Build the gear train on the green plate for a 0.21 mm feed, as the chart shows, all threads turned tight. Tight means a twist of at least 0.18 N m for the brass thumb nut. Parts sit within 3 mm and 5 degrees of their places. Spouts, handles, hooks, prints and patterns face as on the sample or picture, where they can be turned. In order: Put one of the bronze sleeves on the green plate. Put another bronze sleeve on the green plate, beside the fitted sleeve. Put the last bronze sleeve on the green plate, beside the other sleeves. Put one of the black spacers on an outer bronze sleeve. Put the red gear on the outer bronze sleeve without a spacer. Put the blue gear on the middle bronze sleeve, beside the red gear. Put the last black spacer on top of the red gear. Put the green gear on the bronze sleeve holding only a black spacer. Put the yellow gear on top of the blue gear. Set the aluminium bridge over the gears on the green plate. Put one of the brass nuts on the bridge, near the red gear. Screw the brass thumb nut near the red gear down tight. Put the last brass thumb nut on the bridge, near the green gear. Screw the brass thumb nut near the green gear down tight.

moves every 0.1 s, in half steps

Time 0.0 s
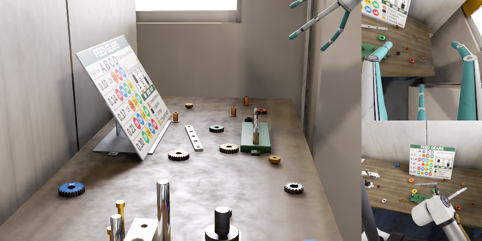C516 R598535614438561550555488583175t500404700i583548700m417548700e707521630

R502498497
B502504502
B507513506
B515527511
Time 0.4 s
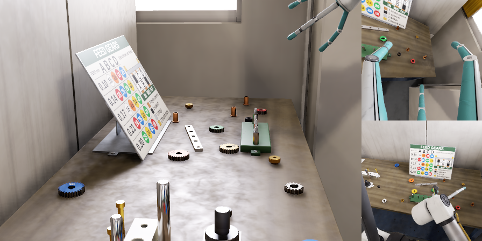C516 R595536612437561549554488584175t500404700i583548700m417548700e705521628

B522540516
B527550521
B529555523
B529556524
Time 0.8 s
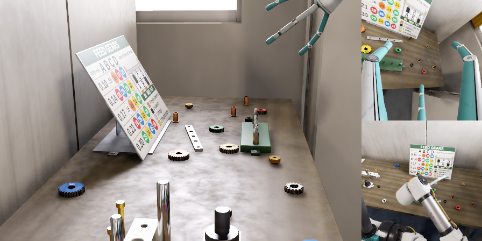C516 R572535588435561546549487586175t500404700i583548700m417548700e684519613

B528552522
B524544520
B519533515
B511520510
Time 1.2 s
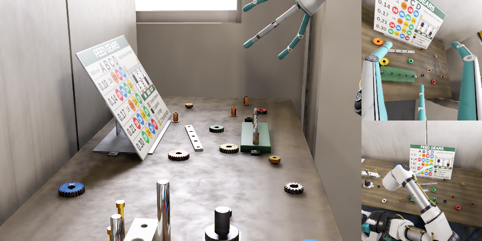C516 R555535568433561542544487589175t500404700i583548700m417548700e663521599

hold
hold
hold
hold
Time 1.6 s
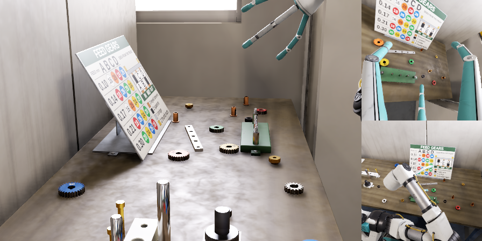C516 R555535569432561542544488589175t500404700i583548700m417548700e661523599

hold
hold
R500494488
hold
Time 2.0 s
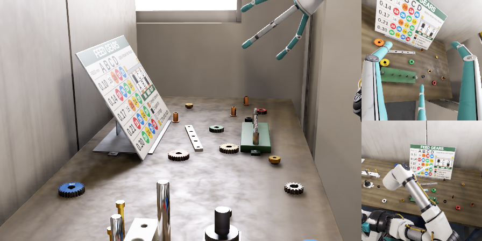C516 R554535568432561542544488589175t500404700i583548700m417548700e661521598

hold
hold
hold
hold
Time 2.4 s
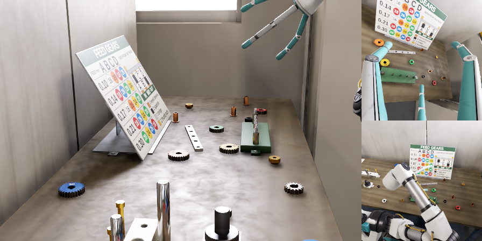C516 R554535568432561542544488589175t500404700i583548700m417548700e661521598

hold
hold
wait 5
R503500507500502504500t500501500i499500500m501500500
R505506522499504509500t500507500i494497500m506497500
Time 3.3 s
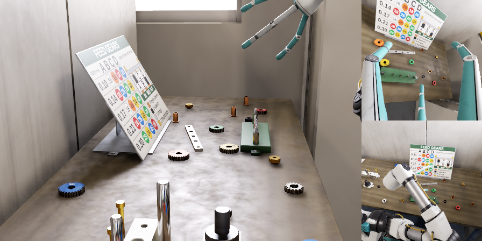C516 R554535568432560542544488589175t500404700i583548700m417548700e661522598

R507516552497510517500t500512500i490494500m510494500
R510524582494516520500t500511500i490494500m510494500
R511534613488524519500t500511500i491494500m509494500
R509540629484528514500t500511500i491495500m509494500
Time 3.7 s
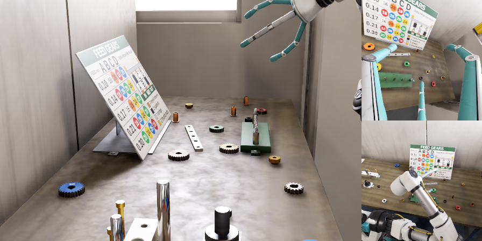C516 R555539581430555545552496585150t500418700i571541700m429541700e659538608

R505534608484526507500t500511500i491495500m509495500
R504524573487518501500t500511500i490495500m510495500
R504512545490514496500t500511500i490494500m510495500
R506508535492512495500t500511500i491494500m510495500e453548518
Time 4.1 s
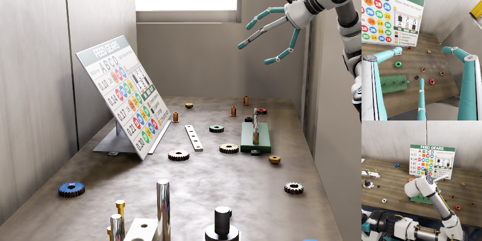C516 R556544598433557548561505579121t500434700i558534700m442534700e646558617

R502508534492510495500t500511500i490494500m510494500e475536510
R500508533490510496500t500511500i490494500m510494500e492528505
R500506533490510496500t500511500i490495500m510494500e525512497
R498510544489512495500t500512500i490494500m510494500e570488483
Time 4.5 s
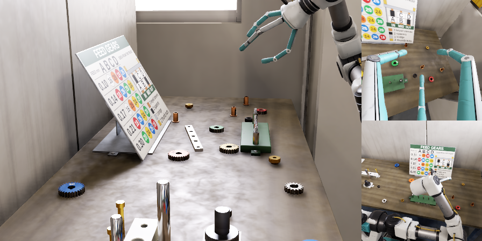C516 R557547605438562548566508575092t500448700i546526700m454526700e643563618

R504524580479520492500t500512500i490494500m510494500e624458460
R508538619470530488500t500512500i490494500m510494500e637438447
R507550646464536486500t500512500i489494500m510494500e604440452
R507558654466538486500t500512500i489494500m511494500e548462473
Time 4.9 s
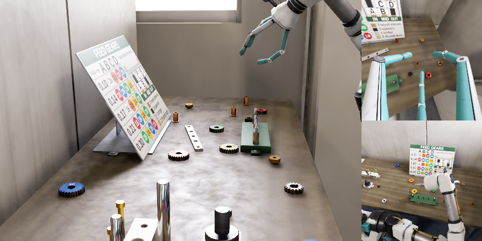C516 R558554622450573546577514562062t500464700i533519700m467519700e662554611

R504564651467540484500t500513500i489494500m511494500e497484498
R505570650467540481500t500506500i490494500m510494500e462500516
R504576647461540475500t500505500i495497500m505497500
R500576635456536472500t500503499i497498499m503498499
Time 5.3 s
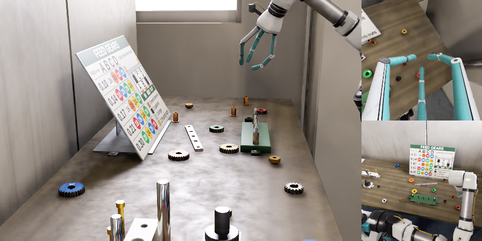C516 R561567648468587538591516539036t500475700i521512700m479512700e658553613

R499564599461528475500t500502500i499500500m501499500
R499548561471518482500i499499500
R504532535481512486500
R505526529484510488500
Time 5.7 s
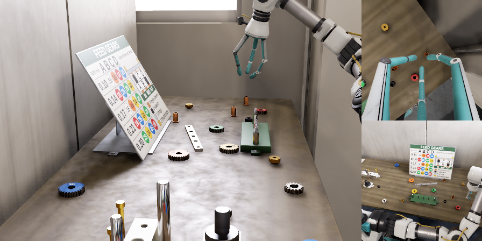C516 R562578662484596522597510524033t500477700i520511700m480511700e643556617

R502530530482510487500
R501532532481510488500e471448494
R501536532481508488500e469438490
R499552535478510486500e454438487
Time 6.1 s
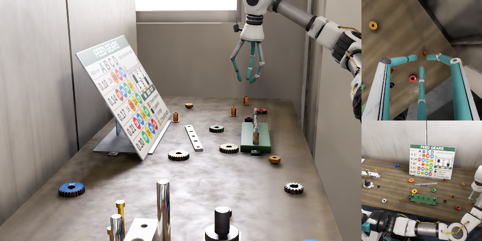C516 R562584667493599511598505517032t500477700i520511700m480511700e638549617

R499568535478510486500e439452492
R500566526483508489500
R501548513
R504522500497500501500
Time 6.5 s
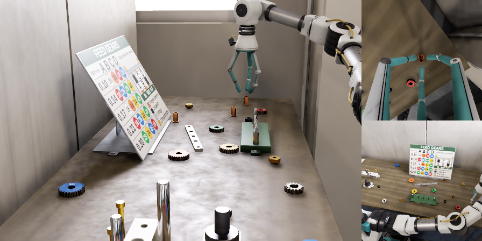C516 R562595671501600500599499513032t500477700i520511700m480511700e631543615

hold
R503500495
hold
hold
hold
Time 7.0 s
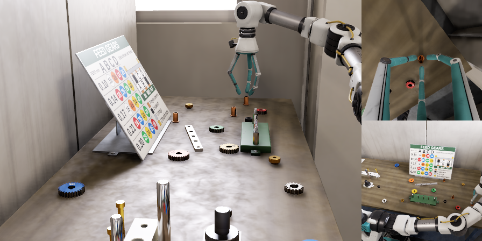C516 R562597671500600500599500513032t500477700i520511700m480511700e631544616

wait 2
R504496493
R505494492
R506494490
hold
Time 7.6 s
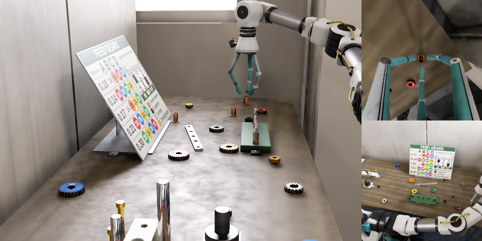C516 R563596671500600500599500513032t500477700i520511700m480511700e632544616

hold
hold
R504500493500494500500
R505504489500486500500
R508514484500470500500
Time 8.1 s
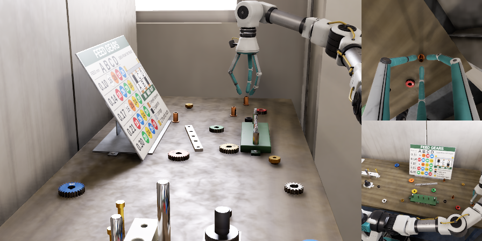C516 R563596670500600500599500516032t500477700i520511700m480511700e632545616

R510522480500460500500
R508530484500458500500
R506534490500466500500
R504534493
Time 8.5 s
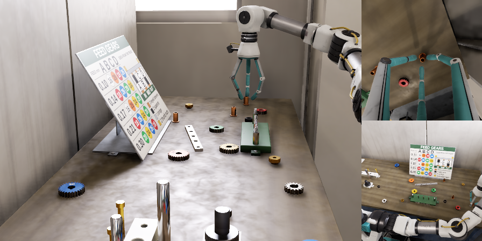C516 R563601668500600500593500538032t500477700i520511700m480511700e635550617

R505530496
R503518495500498500500e499508502
hold
hold
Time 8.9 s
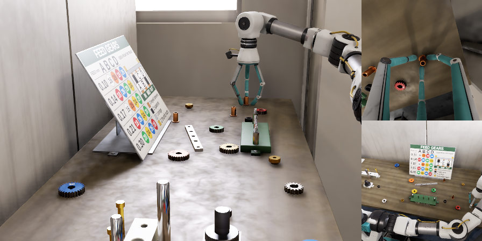C516 R563606668500600500591500541032t500477700i520511700m480511700e636552618

hold
R505498496
hold
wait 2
R503480495
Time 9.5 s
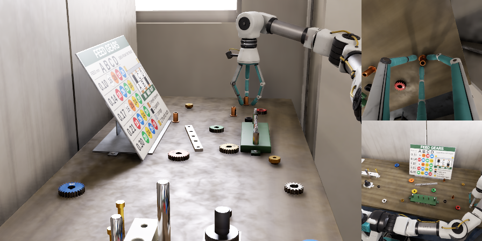C516 R564606668500600500591500541032t500477700i520511700m480511700e636552618

R503462495
R503446495
R503448495
R503462495
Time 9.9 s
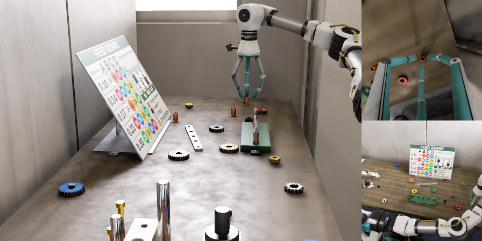C516 R564598668500600500591500541032t500477700i520511700m480511700e635547616

hold
hold
hold
R504516498
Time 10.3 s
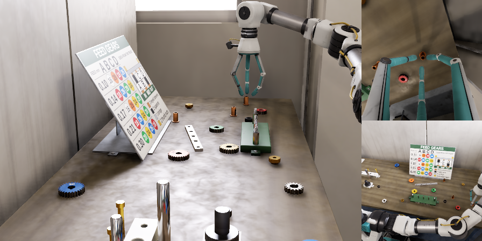C516 R564597668500600500591500541032t500477700i520511700m480511700e634546616

R507532497
R507548497
R507546497
R505532496
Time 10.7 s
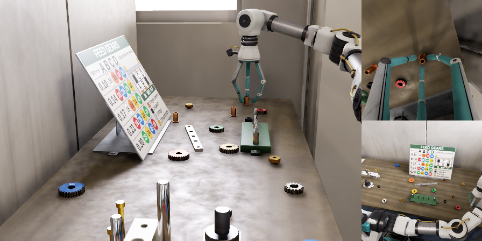C516 R564604668500600500591500541032t500477700i520511700m480511700e636550617

hold
R503502495
hold
hold
R505482496
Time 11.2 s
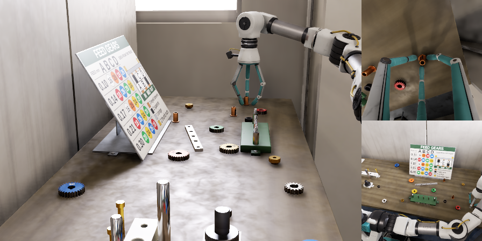C516 R564606668500600500591500541032t500477700i520511700m480511700e636552617

R505466496
R505452496
R503452495
R502464497
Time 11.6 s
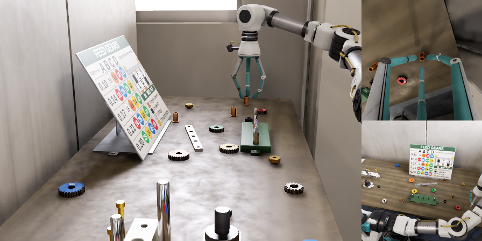C516 R564599668500600500591500541032t500477700i520511700m480511700e635548617

hold
hold
R503498495
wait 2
R501512498
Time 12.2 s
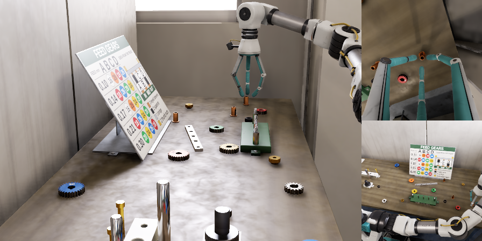C516 R564597668500600500591500541032t500477700i520511700m480511700e635546616

R499528502
R499542502
R500544500
R502530497
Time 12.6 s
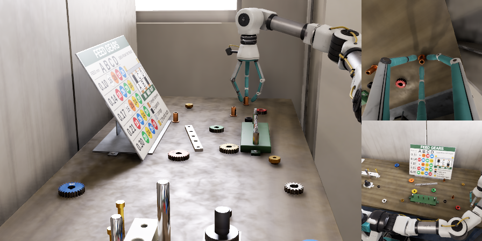C516 R563604669500600500591500541032t500477700i520511700m480511700e635549617

R503514495
hold
hold
hold
Rt500504500i497499500m503498500
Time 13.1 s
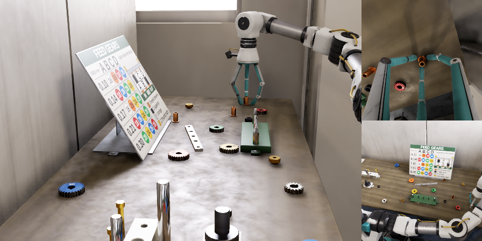C516 R563606669500600500591500541032t500477700i520511700m480511700e635551617

Rt500506500i495498500m505497500
Rt500506500i495498500m505497500
Rt500506500i495497500m505497500
Rt500506500i496497500m505497500
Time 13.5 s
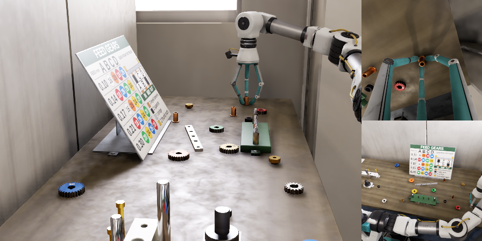C516 R563606669500600500591500541019t500484700i514509700m486508700e635551617

Rt500506500i496497500m505497500
Rt500501500i500499500m505497500
Rm505497499
Rt500506498i494496498m505497498
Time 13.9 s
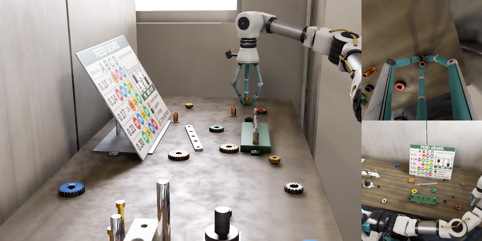C516 R563606669500600500591500541014t500487700i514508700m490505700e635551617

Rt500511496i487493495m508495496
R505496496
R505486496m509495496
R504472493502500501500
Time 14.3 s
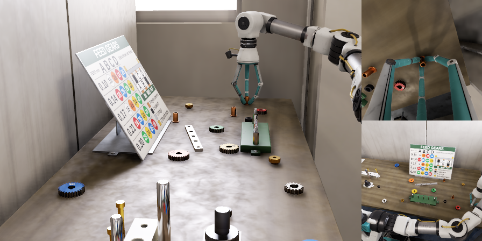C516 R563605669500600500591500541012t500489699i513508700m490506700e635551617

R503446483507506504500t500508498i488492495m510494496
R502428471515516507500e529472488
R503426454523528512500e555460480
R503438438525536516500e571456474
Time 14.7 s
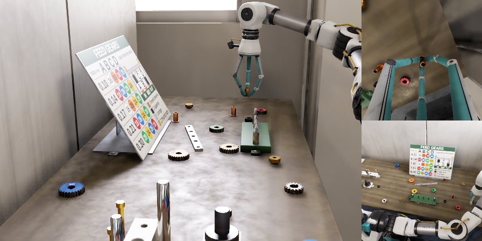C516 R563596666497600507594500534011t500489699i512508700m490506700e640546615

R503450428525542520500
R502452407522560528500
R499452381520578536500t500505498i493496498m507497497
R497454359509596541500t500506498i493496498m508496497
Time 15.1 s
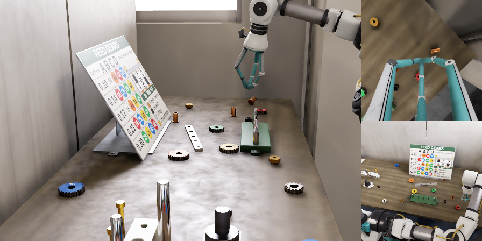C516 R562587653488596525599512503000t500494698i505503697m495502698e655538609

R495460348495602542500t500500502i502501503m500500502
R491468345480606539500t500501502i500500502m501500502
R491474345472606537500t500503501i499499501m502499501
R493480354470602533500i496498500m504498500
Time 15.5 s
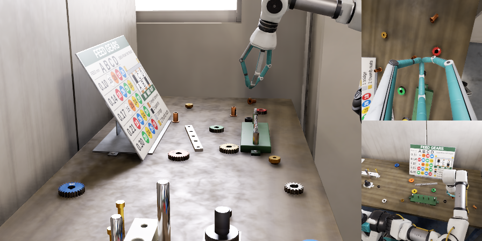C516 R560581627482594530577532445000t500494700i506504700m494503700e661530603

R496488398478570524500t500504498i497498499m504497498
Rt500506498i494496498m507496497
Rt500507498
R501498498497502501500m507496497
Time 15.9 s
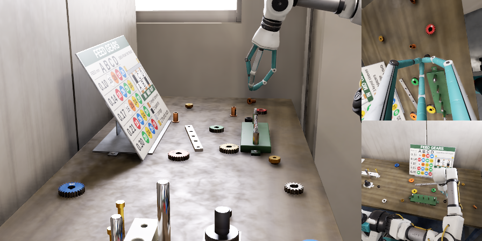C516 R560580614481594527553533422000t500495700i505503700m495503700e661527601

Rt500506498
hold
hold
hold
